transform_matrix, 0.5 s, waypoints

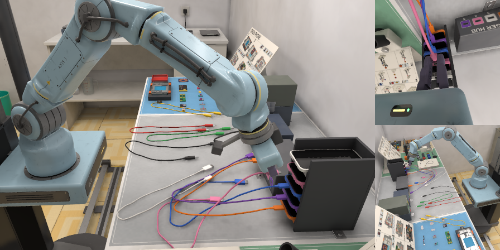R 665 -264 148, 43 0 -90, 0 100 0, 10. Base. Camera 461 -761 532, 4 87 -48, 100 -4 0
matrix: -0.904 0.003 0.428 0.665 0.003 1.000 0.000 -0.264 -0.428 0.001 -0.904 0.148; gripper: 0.010
base: 0.000 0.000 0.000

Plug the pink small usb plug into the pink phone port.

matrix: -0.904 0.003 0.428 0.685 0.003 1.000 0.000 -0.272 -0.428 0.002 -0.904 0.149; gripper: 0.000
